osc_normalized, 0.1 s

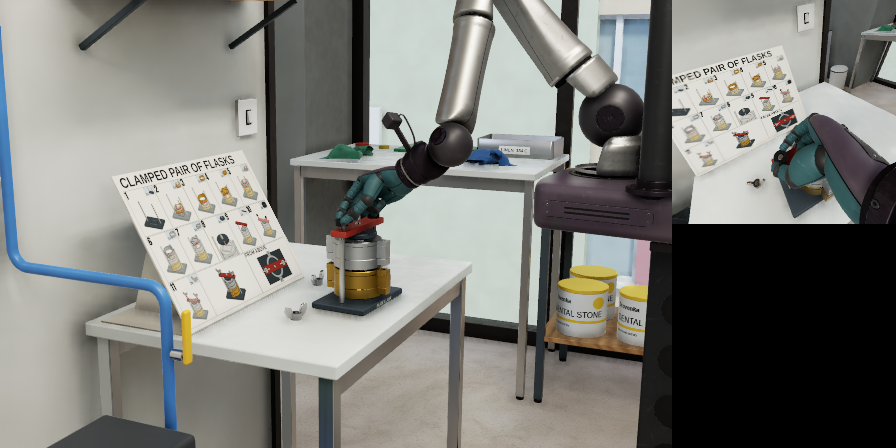R 450 290 177, 41 56 -72, 81 -59 0, 9, tips 16 29 125, 15 63 125, 7 44 64, -10 42 57, -22 41 51. Camera -390 1562 482, 55 -81 -20, -83 -56 0

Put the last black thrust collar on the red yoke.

[-0.001, 0.001, -0.016, 0.000, 0.000, 0.000, 1.00, 0.000, 0.000, 0.000, 0.000, 0.000, 0.000, 0.000, 0.000, 0.000, 0.000, 0.000, 0.000, 0.000, 0.000, 0.000]
